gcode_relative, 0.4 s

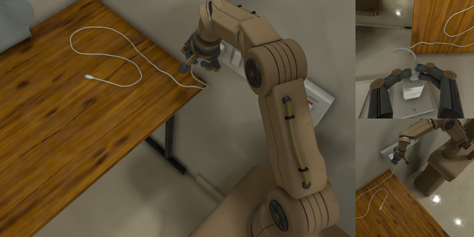R 449 -202 202, 23 -17 -96, 97 16 20, 6, tips 0 -11 107, 10 7 107, -10 11 109. Camera 87 298 932, 33 -40 -85, -72 -69 4

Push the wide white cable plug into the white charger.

G91 G1 X-0.2 Y-2.8 Z0.2 A0.0 B0.0 C0.0 S0.0
